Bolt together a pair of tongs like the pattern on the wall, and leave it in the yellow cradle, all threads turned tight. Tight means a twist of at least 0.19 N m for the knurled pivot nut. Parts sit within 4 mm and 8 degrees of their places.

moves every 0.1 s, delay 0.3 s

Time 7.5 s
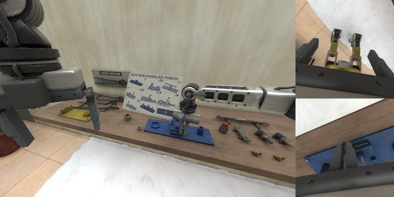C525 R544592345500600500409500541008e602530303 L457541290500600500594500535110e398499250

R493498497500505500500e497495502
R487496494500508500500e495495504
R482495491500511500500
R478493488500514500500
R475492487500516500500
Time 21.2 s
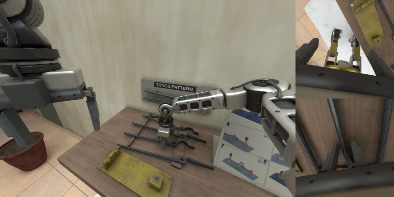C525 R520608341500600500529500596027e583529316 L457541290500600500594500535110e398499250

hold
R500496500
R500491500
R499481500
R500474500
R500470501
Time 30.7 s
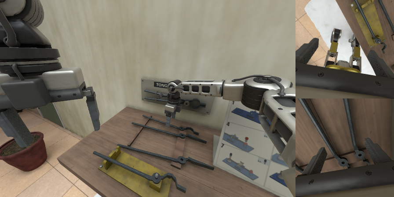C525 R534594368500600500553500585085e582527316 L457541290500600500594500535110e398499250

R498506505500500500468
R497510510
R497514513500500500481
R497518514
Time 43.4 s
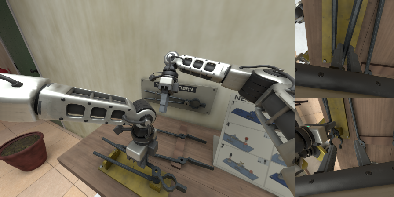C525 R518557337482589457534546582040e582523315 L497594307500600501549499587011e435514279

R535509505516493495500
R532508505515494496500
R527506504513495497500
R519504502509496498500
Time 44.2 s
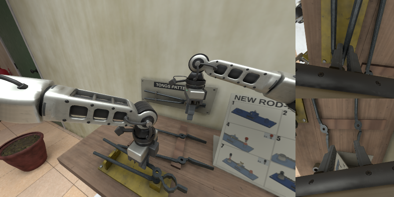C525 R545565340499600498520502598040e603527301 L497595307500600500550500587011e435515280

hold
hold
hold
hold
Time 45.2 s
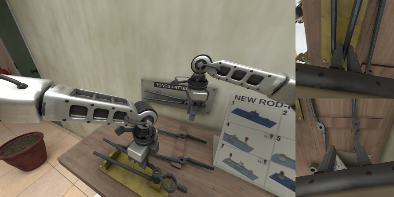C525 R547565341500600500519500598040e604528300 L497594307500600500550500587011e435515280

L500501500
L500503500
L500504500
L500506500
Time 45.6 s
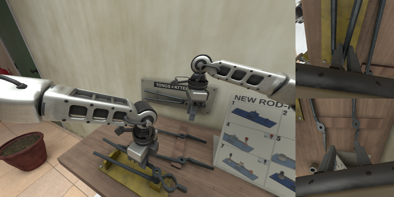C525 R547565341500600500519500598040e604528300 L497595307500600500550500587011e435515280

L500506500
L500506500
L500504499
L500502500
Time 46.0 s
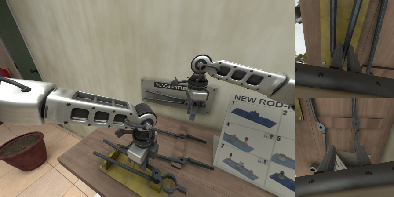C525 R547565341500600500519500598040e604528300 L497597307500600500549500587011e435516280

L499501500
hold
L499499499
L500499499
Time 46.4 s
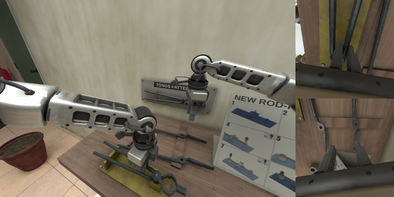C525 R547565341500600500519500598040e604528300 L497599307500600500550500587011e436517281

L501499499
L502500500
L501500501
hold
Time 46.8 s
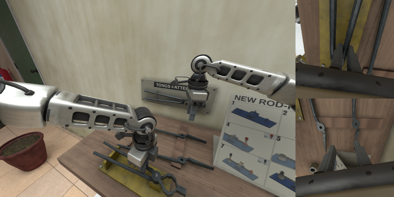C525 R547565341500600500519500598040e604528300 L497599307500600500549500587011e435517281

L499499502
L498500501
L498500500
L499501499
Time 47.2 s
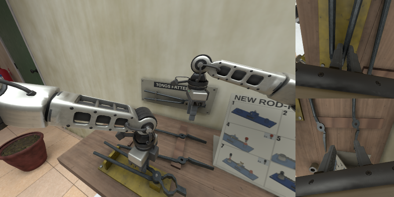C525 R547565341500600500519500598040e604528300 L498599307500600500550500587011e436517281

L499502499
L499503499
L500505500
L500505500
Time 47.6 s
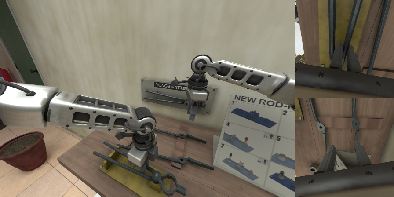C525 R547565341500600500519500598040e604528300 L497600307501600500549500587011e435518281

hold
hold
hold
hold
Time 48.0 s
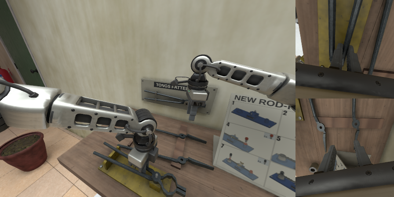C525 R547565341500600500519500598040e604528300 L497601307499600500549500587011e436518281

L500500500500500500510
L500500500500500500509
hold
hold
L500498499
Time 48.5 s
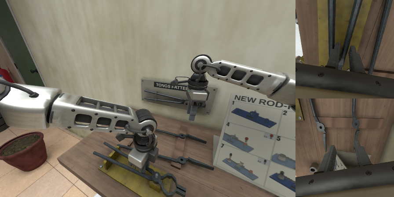C525 R547565341500600500519500598040e604528300 L497601307499600501549500587020e436518281

L500495499
L499489499
L497482499
L491476497
L484471495
L474471493499502500503
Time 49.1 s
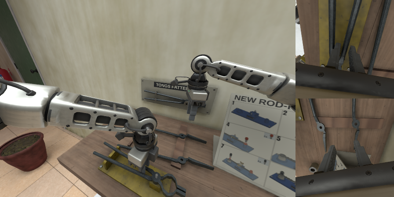C525 R547565341500600500519500598040e604528300 L497599307500600501549500587020e436517280

L466474490499504500500e467484482
L460479488500506500500e462486478
Re500496499 L457482486500508500500e460490476
L455485486500509500506e459496474
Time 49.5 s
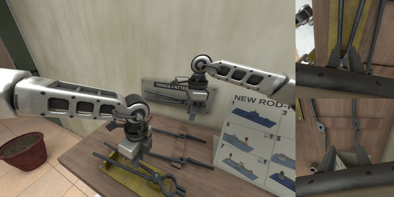C525 R547565341500600500519500598040e604528300 L490587305500600500551500586023e427510276

L455487486499510500500e460498471
L454487486499510500504
L454486486500510500500
L454486486500510501504
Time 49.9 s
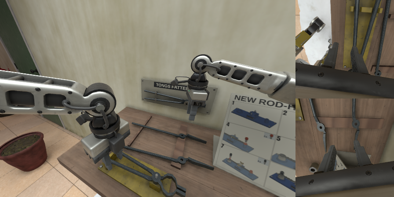C525 R547565341500600500519500598040e604527300 L472579299500600501560499580029e410506266

L454487486499510501500
R500500500 L457488487499510501500e474505464
L462489488500509500500e480505467
L471491490500507500503
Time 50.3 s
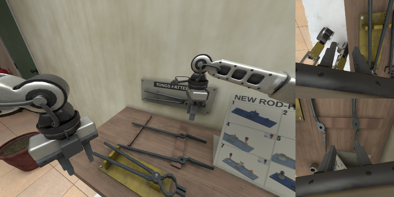C525 R547565341500600500519500598040e604527300 L451572293501600501572499570037e393507251

L480495494500504501500
L489497497500502501500
hold
hold
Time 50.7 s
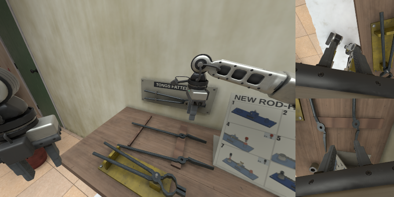C525 R547565341500600500519500598040e604527300 L435568288501600500580499560040e384510236

hold
hold
hold
L500501501
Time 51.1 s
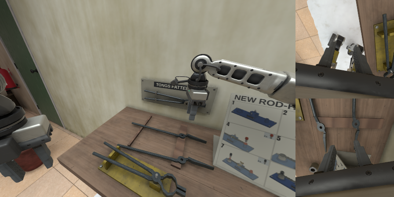C525 R547565341500600500519500598040e604527300 L432567287500600500581500558040e382511234

hold
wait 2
B497500500
B490500499
B480500498
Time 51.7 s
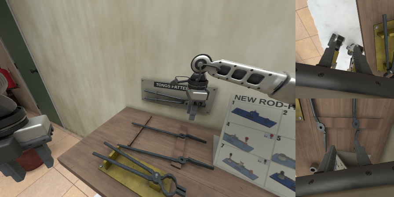C525 R547565341500600500519500598040e604527300 L432567287500600500581500558040e383511235

B469500497
B459500496
B451500495
B445500495
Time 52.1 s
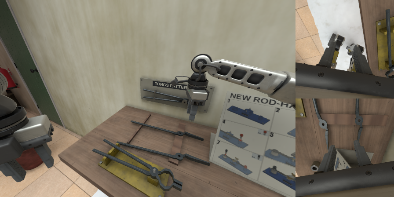C526 R547565341500600500519500598040e604527301 L432567287500600500581500558040e382511236

B440500494
B436501494
B433501493
B433501493
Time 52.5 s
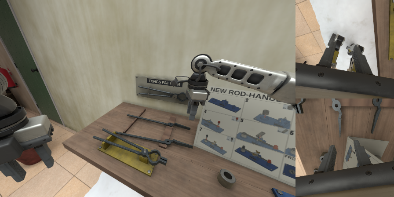C526 R547565341500600500519500598040e603527303 L432567287500600500581500558040e381511237

B434500493
B438500494
B443500495
B449500495
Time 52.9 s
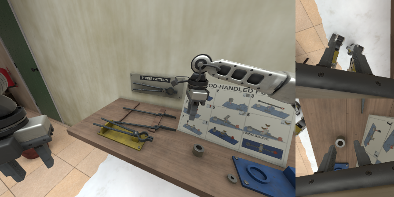C525 R547565341500600500519500598040e603527304 L432567287500600500581500558040e381511238

B456500496
B465500496
B475500497
B485500499
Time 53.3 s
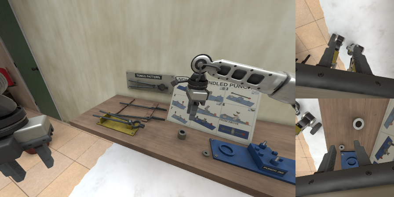C525 R547565341500600500519500598040e603527303 L432567287500600500581500558040e382511237

hold
hold
hold
hold
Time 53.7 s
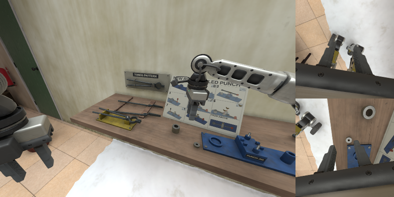C525 R547565341500600500519500598040e604527301 L432567287500600501581500558040e382511235

hold
R503505500500498500500
R506511499500495500503
R511520498500491500500
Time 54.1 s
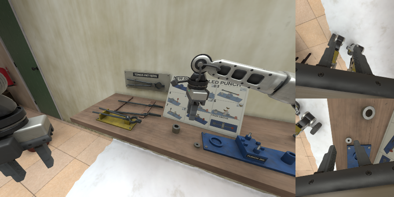C525 R547565341500600500519500598040e604527300 L432567287500600500581500558040e383511235

R516529497500488500500
R520537497500485500500
R522541496500483500503
R521539496500484500500
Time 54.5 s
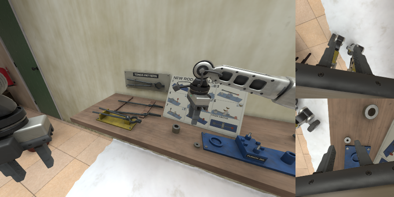C525 R550571340500600500509500600043e606529298 L432567287500600500581500558040e383511235

R518532497500486500500
R513523498500490500500
R508514498500494500500
R504506499
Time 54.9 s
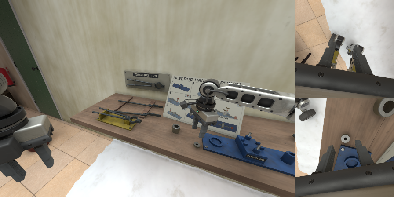C525 R559588339500600500485500599046e613536291 L432567287500600500581500558040e382511235

R501502500
R500500500500500500500
R500500500
hold
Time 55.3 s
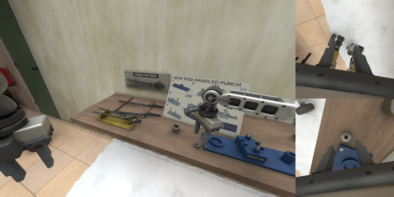C525 R563593338500600500477500597046e615538288 L432567287500600500581500558040e383511234

R500503501
R499508501
R499514501
R500518502
R500521501
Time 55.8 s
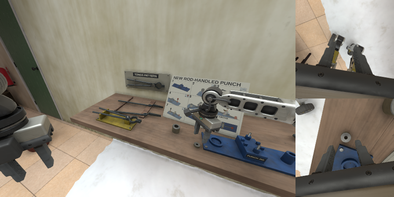C525 R563594338500600500477500597046e615538288 L432567287500600500581500558040e383511235

R499522501
R500519501
R500515500
R500510500
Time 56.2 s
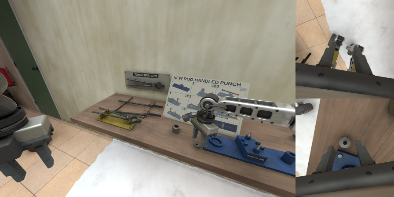C525 R562603339500600500477500597046e614539289 L432567287500600500581500558040e383511234

R500506500
hold
R500501500
R500500500500500500460
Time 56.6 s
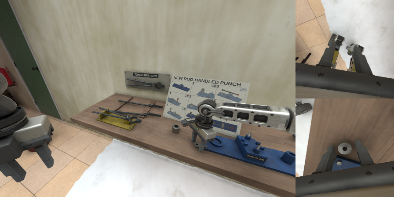C525 R562608339500600500477500597046e614540290 L432567287500600500581500558040e383511235

R500500500500500500460
R500500500500500500467
hold
R500499500
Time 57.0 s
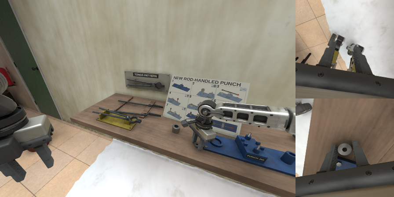C525 R562609339500600500477500597027e613540290 L432567287500600500581500558040e383511235

R500493500
R500485500
R500473500
R500463500
R500458500
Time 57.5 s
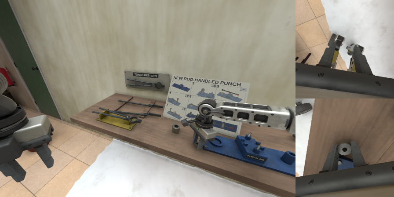C525 R562607339500600500477500597027e614540290 L432567287500600500581500558040e383511234

R500460500
R500470500
R500481500e499494500
R500491500e499494500
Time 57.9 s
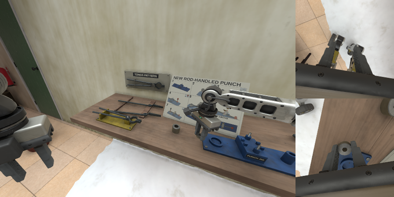C525 R562591339500600500477500597027e614538289 L432567287500600500581500558040e383511235

hold
hold
hold
hold
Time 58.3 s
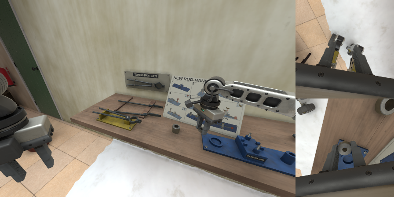C525 R562584339500600500477500597027e614536289 L432567287500600500581500558040e383511235

hold
R499500501
hold
R500500501
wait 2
B501500501
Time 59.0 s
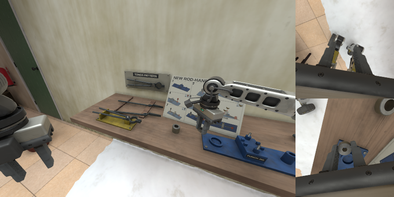C525 R562584339500600500477500597027e614535289 L432567287500600500581500558040e383511234

B504500508
B510500520
R499500501 B516501534
R498500501 B522501547
L499500500 B528501558
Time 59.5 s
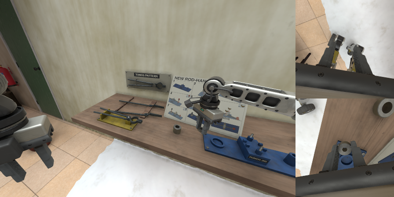C525 R562584339500600500477500597027e614536288 L432567287500600500581500558040e383511235

L499500500 B532502566
R499500501 L499501500 B533502571
B534502573
L500500499 B533502572
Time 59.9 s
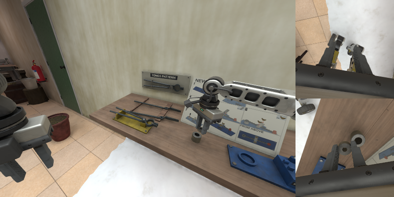C525 R562584339500600500477500597027e616535285 L432567287500600500581500558040e383511236

B532502567
B528502560
B524502551
B518501539
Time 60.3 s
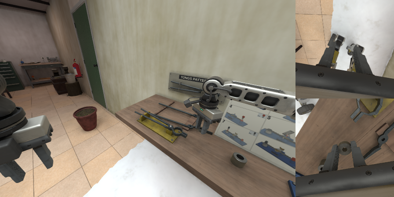C526 R562584339500600500477500597027e616535285 L432567287500600500581500558040e383511235

B511500525
R502500499 L501499500 B504500510
L502499500
hold
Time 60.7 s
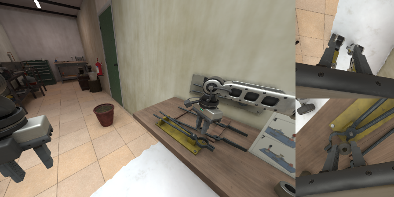C526 R562584339500600500477500597027e615535288 L432567287500600500581500558040e383511235

hold
hold
hold
R499500502
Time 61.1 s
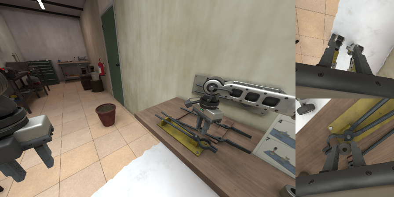C525 R562584339500600500477500597027e614535289 L432567287500600500581500558040e383511235

R497499505
R496499506
R496500505500496500500
R498500503500478500500
R500499501500457500500
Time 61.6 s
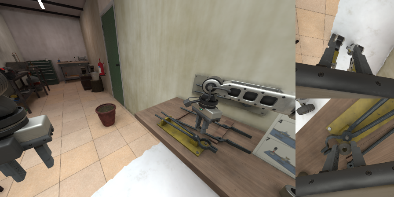C525 R561584341500600500477500597027e613535290 L432567287500600500581500558040e383511235

R500499500500448500500
R500500500500447500500
R500500500500446500500
R500500500500446500500
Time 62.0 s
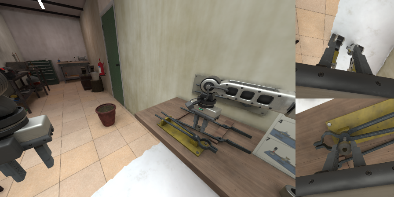C525 R561584342500600500439500579027e612535292 L432567287500600500581500558040e383511235

R500500500500446500500e500498499
R500500500500446500500
R500499500500446500500
R500500500499450500500
